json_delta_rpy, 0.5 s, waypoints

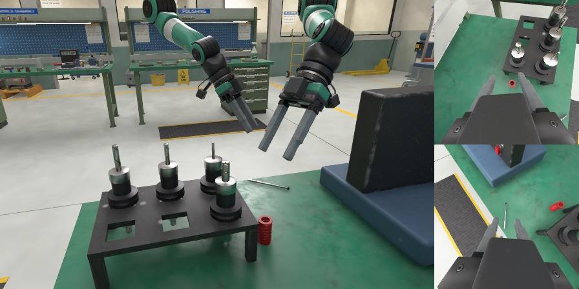R 116 45 179, 15 54 -83, 97 -26 0, 36. L 367 110 218, 48 -40 -78, -69 -72 -5, 52. Base. Camera 867 92 426, -91 -17 -37, -18 98 -2

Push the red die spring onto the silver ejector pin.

{"right": {"position": {"x": 0.0, "y": 0.1, "z": -90.0}}, "left": {"position": {"x": 1.4, "y": -8.9, "z": -111.5}, "rotation": {"roll": -1.0, "pitch": 2.1, "yaw": 7.0}}}
